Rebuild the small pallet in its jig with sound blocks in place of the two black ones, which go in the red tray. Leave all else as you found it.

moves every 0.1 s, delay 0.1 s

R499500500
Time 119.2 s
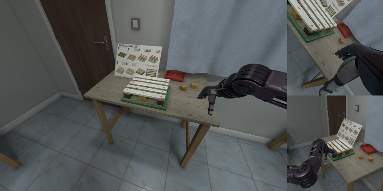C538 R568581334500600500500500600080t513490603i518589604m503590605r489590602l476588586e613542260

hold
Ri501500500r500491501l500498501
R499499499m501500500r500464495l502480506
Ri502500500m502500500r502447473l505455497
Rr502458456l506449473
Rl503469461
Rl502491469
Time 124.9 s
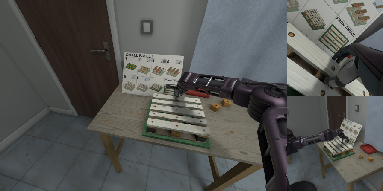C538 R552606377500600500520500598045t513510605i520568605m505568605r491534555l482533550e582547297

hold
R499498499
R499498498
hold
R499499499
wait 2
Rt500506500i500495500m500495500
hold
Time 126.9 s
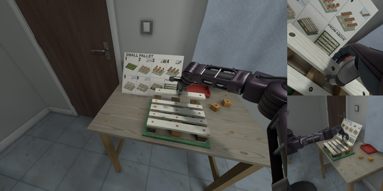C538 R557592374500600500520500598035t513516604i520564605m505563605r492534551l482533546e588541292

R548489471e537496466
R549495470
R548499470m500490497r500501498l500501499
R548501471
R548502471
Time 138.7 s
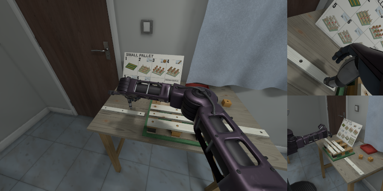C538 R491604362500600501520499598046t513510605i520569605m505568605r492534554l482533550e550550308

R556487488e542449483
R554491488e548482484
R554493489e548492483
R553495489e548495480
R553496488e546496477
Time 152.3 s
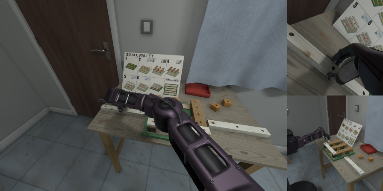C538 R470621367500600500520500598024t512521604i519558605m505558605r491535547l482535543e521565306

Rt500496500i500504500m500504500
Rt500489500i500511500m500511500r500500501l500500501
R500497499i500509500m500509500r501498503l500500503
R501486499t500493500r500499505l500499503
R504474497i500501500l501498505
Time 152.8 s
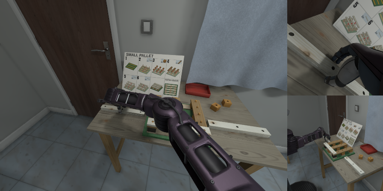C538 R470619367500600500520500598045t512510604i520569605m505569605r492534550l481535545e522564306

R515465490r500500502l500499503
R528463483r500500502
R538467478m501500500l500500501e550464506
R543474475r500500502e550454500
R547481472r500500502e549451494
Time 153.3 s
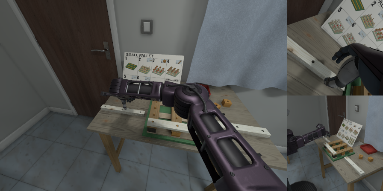C538 R483604359500600501520499598046t512510604i520568605m505569605r491534554l481534549e541549308

R548486471l501500501e545453488
R548489471e541455483
R549491471r500500501e538457479
R550493470l500499501e541468478
R550495469e545482478
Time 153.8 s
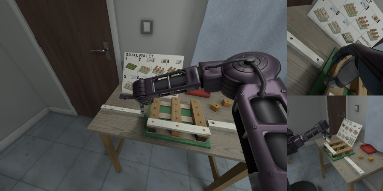C538 R508598345500600501520499598046t512510604i520568605m506569605r492534555l482533550e563528300

R549498470e547493477
R549500471e549497474
R549502471
R547504471
R540508475
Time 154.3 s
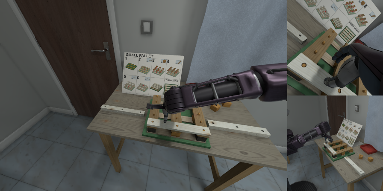C538 R532598331499600500520500598046t512510604i520568605m506569605r492534556l482533550e587528287

R532511480
R517508489
hold
hold
R499500500
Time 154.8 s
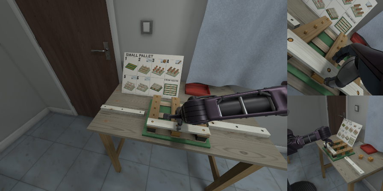C538 R541601326500600500520500598046t512510604i520568605m506569605r492534556l482533550e596531281

hold
R500501499
R500504499
R500509500
R499513500
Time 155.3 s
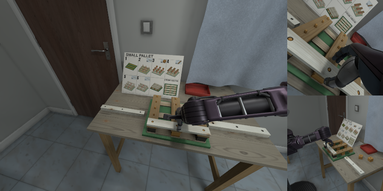C538 R541603326500600500520500598046t512510604i520568605m506569605r492534556l482533550e596532282

R499512500
hold
hold
hold
Rt500505500i500495500m500495500
hold
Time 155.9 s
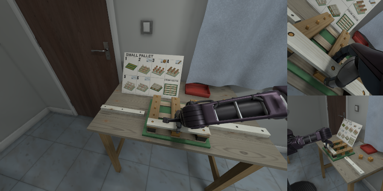C538 R541606326500600500520500598044t512510604i520567605m506568605r492534556l482533550e596534283

Rt500505500i500495500m500495500
Rt500504500i500495500m500495500
Rt500499500i501500500m499500500
Rt501508499i500497499m499497499r500500499l500500499
Rt501516497i499493499m500493498r500500497l501500498
Rt502522495i499490498m500490497
R499498499i499490498l501500498
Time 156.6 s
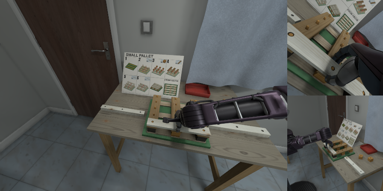C538 R541606326500600500520500598035t513515604i520563605m505563605r492534553l482533549e596534283

R499490499t502521495i499488498m500489497r500500498l501500498
R500478500r500500498
R504463500r500500498l500500498
R512453501
R529459503r500500498l500500498
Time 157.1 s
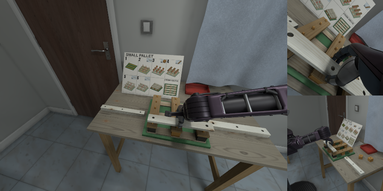C538 R544594326500600500520500598035t513515604i520562605m506563605r492534551l482533546e599529276

R546473505e530507459
R557488506e532519458
R559496507r500501498l500501499
R559503507
R559507507e521537468
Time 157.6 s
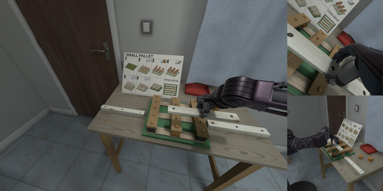C538 R570587329499600500520500598035t513515604i520562605m506563605r492534548l482533544e613539257

R559510506e516536472
R559514506r500501499l500501499e512531475
R558516506e508525480
R557518506
R556520506
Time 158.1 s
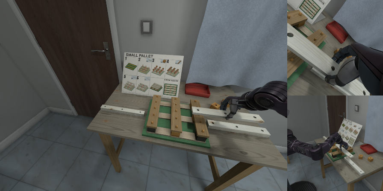C538 R600594333499600499520501598035t513515604i520562605m506563605r492535547l482535543e618553246

R554523506
R550528506
R545534506
R529538504
R512538502
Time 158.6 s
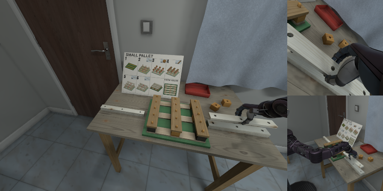C538 R623609335499600499520501598035t513515604i520562605m506563605r492535547l482535543e618556246

R501529500
R498517500
R498506500
hold
hold
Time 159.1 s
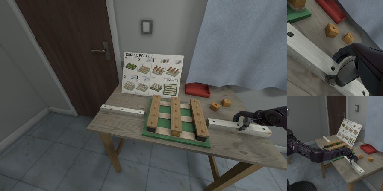C538 R624618335500600500520500598035t513515604i520562605m506563605r492535547l482535543e618557248

hold
hold
R498500500
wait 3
Rt501511498i499494499m500495499
R499499500t501500500i500499500m500499500
Rt500498500i500502500m500502500
Rt500496500i500504500m500504500
Rt500491500i500511500m500511500r500500501l500500501
R498497500t500490500i500511500m500511500l500499503
R498487500t500493500r500499505
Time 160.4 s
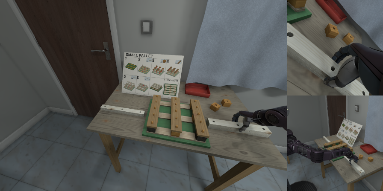C538 R624618336500600500520500598054t513506605i520573606m506573605r492535548l482534544e618557248

R496476501m499503500r500499504l501499504
R490474501500494500500
R483477503500488500500r500500502l500499503
R479481504500483500500t500501500
R478483505500481500500r500500502
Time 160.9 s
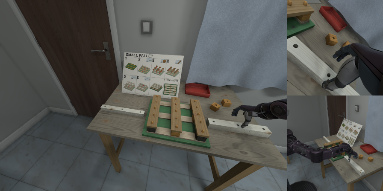C538 R618607337500600500506500600060t513503604i520575605m505575605r492534553l482533549e618555247

R478485504500479500500l500500501
R477485504500479500500r500500502
R477485504500479500500
R477486504500479500500
R477487505500479500500
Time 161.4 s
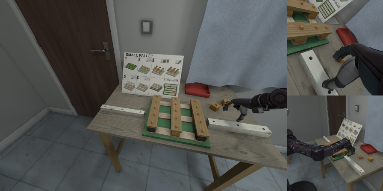C538 R607600339501600500470500595059t513503604i520575605m505575605r492534555l482533550e617553251

R477487505500479500500
R476487505500479500500
R476488504500479500500
R476489504500479500500
R475489504500479500500
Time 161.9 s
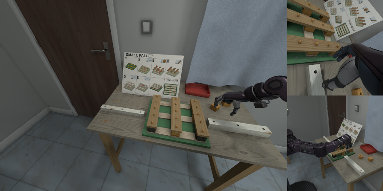C538 R596594341501600500438500578059t513503604i520575605m505575605r492534555l482533550e615550258

R475491504499479500500
R475492505499479500500
R474493505500479501500
R474495505500479501500
R474499504500479500500
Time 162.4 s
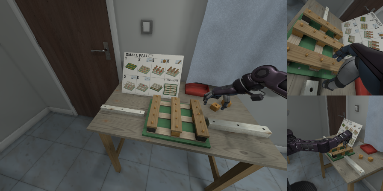C538 R584590344500600500414500551059t513503604i520575605m505575605r492534555l482533550e610549269

R475504504500479500500
R478511504500480500500
R483519503500482500500
R489532501500488500500e492509513
R495540500
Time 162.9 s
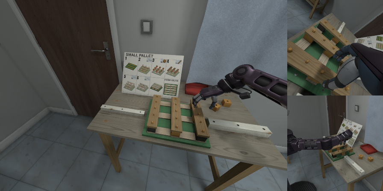C538 R574598346500600500402500521059t513503604i520575605m505575605r492534555l482533550e604551278

R499536499
R500525499
R499512499
hold
hold
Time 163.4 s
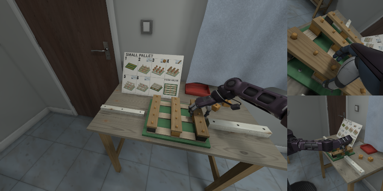C538 R574609346500600500402500521059t513503604i520575605m505575605r492534555l482533550e604556279

hold
hold
hold
R500499499
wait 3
Rt500505500i500496500m500495500
hold
Rt500505500i500495500m500495500
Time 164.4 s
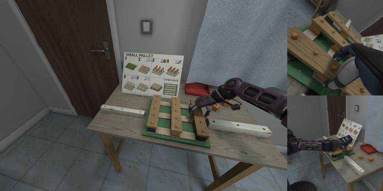C538 R574609346500600500402500521055t513506604i520573605m505573605r492534555l482533550e604556279

Rt500505500i500495500m500495500
Ri500495500m500495500
Rt500499500i500495500m500499500
Rt500505500i500498500m500498500
Rt501514499i499496500m500494499r500500498l501501498
Rt501523497i499492499m500491498
Rt501522496i499491498m500490497r500500497
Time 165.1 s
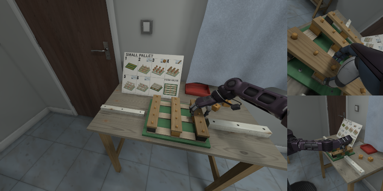C538 R574609346500600500402500521045t513510605i520568606m505568606r492534554l482533548e604556279

R499495499t501522496i499488498m500488497l500500498
R499488499r500500498
R499476499r500500498l500500498
R500463498i499489499r500500498l500500498
R505464494500502500500
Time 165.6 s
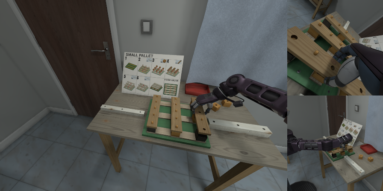C538 R574601346500600500402500521045t513511605i520568605m505568605r492534551l482534546e604553278

R514478488500508500500r499500498l500501498
R521494484500514500500e517496474
R523501483500517500500
R522503484500519500500r500501498l500501499
R521504484500520500500
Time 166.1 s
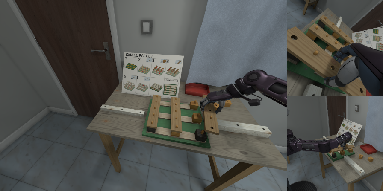C538 R584597339500600500409500542045t512511605i520568605m505568605r491534548l482535544e612551266

R521504484500520500500
R521505484500519500500
R521506485500519500500
R521506485500520500500
R520506485500520500500
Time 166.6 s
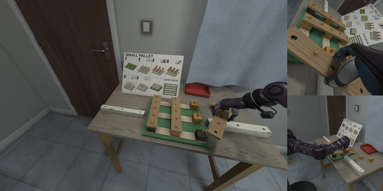C538 R595600332500600500429500571045t512511605i520568605m505568605r492535547l482535543e617555251

R520507484500519499500
R521508484500520499500
R521507485500520500500
R520508485500520500500
R520508485499519500500
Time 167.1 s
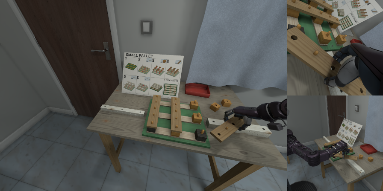C538 R606604324500600500458500591045t512511605i520568605m505568605r492535547l482535543e620559238

R520509485500519500500
R520509486500519500500
R520511486500520499500
R519511486500520499500e498509482
R518514487500519500500
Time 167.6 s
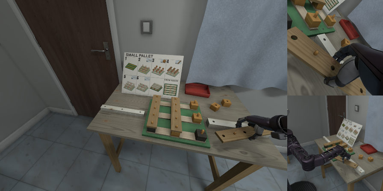C538 R617609317500600500491500600045t512511605i520568605m505568605r492535547l482535543e620562227

R517518488500516500500
R513524490499511500500
R506529495
R501527498
R499519500
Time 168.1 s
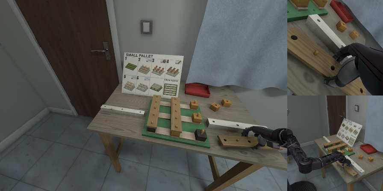C538 R622621313500600499507501600045t512511605i520568605m505568605r492535547l482535543e619564225

R498510500
hold
R499500500
hold
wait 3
R499499501
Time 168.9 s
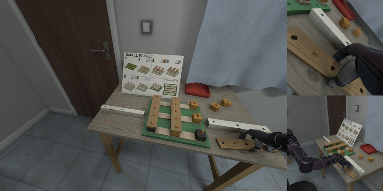C538 R622624313500600499507501600045t512511605i520568605m505568605r492535547l482535543e619564225

hold
R499500501
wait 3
Rt501511499i500495500m500494499r500501500
R499498500t499500500i500499500m500499500r500500499
Rt500498500i500502500m500502500r500499500
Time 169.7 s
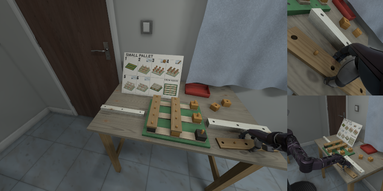C538 R622624313500600499507501600046t513509605i520568605m505568605r492535547l482535543e619563226

Rt500496500i500504500m500504500r500499500
Rt500496500i500506500m500506500r500500501l500500501
R499498500i500504500m500504500r500499503l500498504
R498488500r500499506l500499503
R496477500l501498504
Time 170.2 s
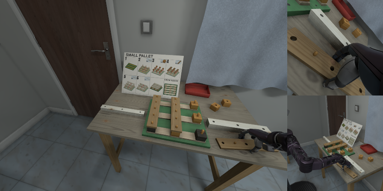C538 R622622313500600500507500600057t512505605i520574605m505574605r492533550l482534546e619563225

R484466502500501500500l501499503
R471460504500502500500r500500502
R462458505500503500500t500501500
R459460505500503500500r500500501l500500501
R457463506500503500500r500501501l500500501
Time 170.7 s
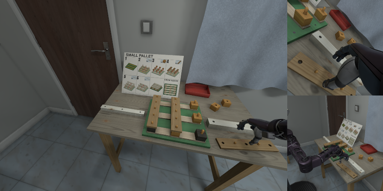C538 R609604315500600500510500599057t512505605i520574605m505574605r492533554l482533549e619562226

R456464506500504500500
R454466506500504500500
R452469506500503500500
R449475507499503500500
R448483507499503500500
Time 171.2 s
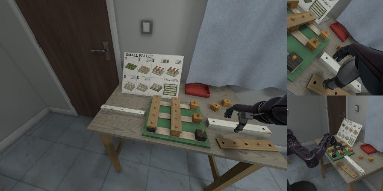C538 R586587318500600500517500599056t512505605i520574605m505574605r492534555l482533550e619556240

R451503507500503500500e493484536
R459523505500503500500
R474541503
R488551500500501501500
R497551499
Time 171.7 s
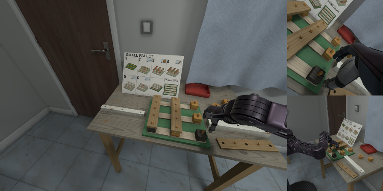C538 R569600320501600500521500598056t512505605i520574605m505574605r492534555l482533550e617554253

R499543499
R499531499500500500500
R499519499
R499508500
hold
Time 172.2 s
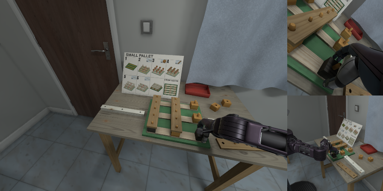C538 R569614320500600500521500598056t512505605i520574605m505574605r492534555l482533550e616558255

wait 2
Rt500504500i500495500m500495500
hold
Ri500495500m500495500
Rt500503500i500495500m500495500
Rt500503500i500495500m500495500
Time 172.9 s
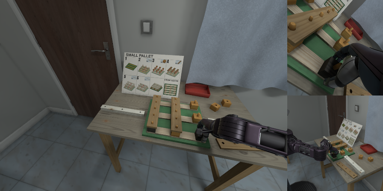C538 R569614320500600500521500598047t512509605i520569605m505569605r492534555l482533550e616558255

Rt500504500i500495500m500495500
Rt500504500i500495500m500495500
Rt500504500i500495500m500495500
Rt500499500i500499500m500497500
Rt501508499i499496499m500497499
R499500499t501516497i499493498m500493497r500500497l500500498
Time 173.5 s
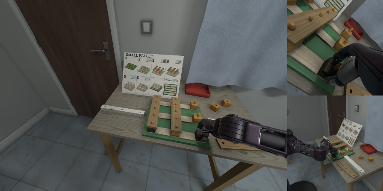C538 R569614320500600500521500598038t512512605i520563606m505562606r492534555l482533550e616558255

Rt502522495i499490498m500490497
R499497499i499490498m500490497l501500498
R499492500t501522495i499488498m499489497r500500498l501501498
R499481500t501521495r500500498
R499469500r500500498l500500498
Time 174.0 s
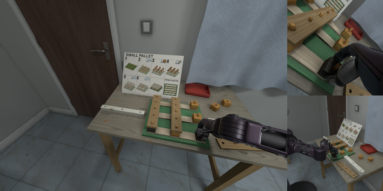C538 R569612320500600500521500598035t513515604i520562605m505562605r492534552l483533547e617557254

R499457500
R499449501r500500498l500500498
R501452511e497483505
R504462528
R508475544500501500500r500501498l500501499
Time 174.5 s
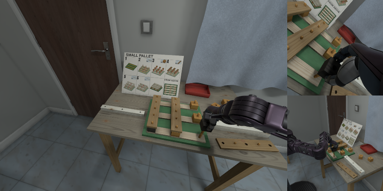C538 R570591323500600500521500598035t512514604i520562605m505562605r492534549l482534544e616550256

R509485552
R509492554500501500500
R509496554501501499500
R510499554501502499500r499501499l500501499e481494532
R510502554e478495533
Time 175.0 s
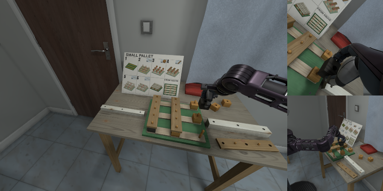C538 R574585348500600499523501597035t512514604i520562605m505562605r492535547l482535543e608546272

R510505554e475498535
R510509553501501499500e473503534
R510516551e470508535
R509524548501502499500e467514535
R507530537e472517527
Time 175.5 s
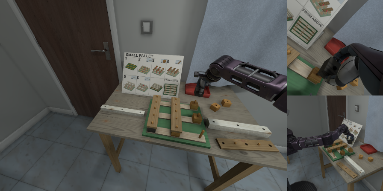C538 R580589375500600499524501597035t512514604i520562605m505562605r491536547l482535543e593548290

R504532521
R502525507
R501513501
hold
R499500499501500500500
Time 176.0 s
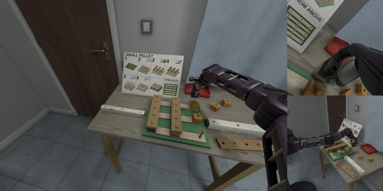C538 R581601383500600499525500597035t512514604i520562605m505562605r491536547l482535543e588553294

hold
hold
hold
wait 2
R499499498
hold
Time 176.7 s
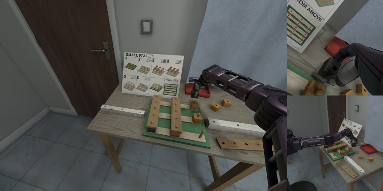C538 R581601383500600500525500597035t512514604i520562605m505562605r491536547l482535543e589553293

hold
hold
Rt500521495m500489497 B503499500
B514495500
B529490500
B543486500
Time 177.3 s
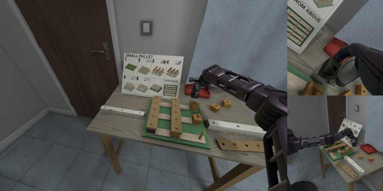C538 R582600383500600501525499597034t511514604i520561605m505562605r491536547l482535543e590553295

B551483501
B555481501
B555481501
B549483500
B539487500
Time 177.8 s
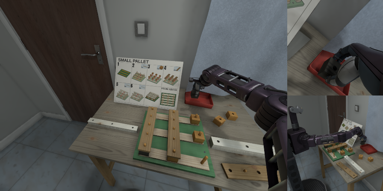C539 R581601382500600500525500597034t511514604i520561605m505562605r491536547l482535543e589553292

Rt503521495 B526492500
Rt503523494i499488497m500488496 B511497500
R498496496
hold
hold
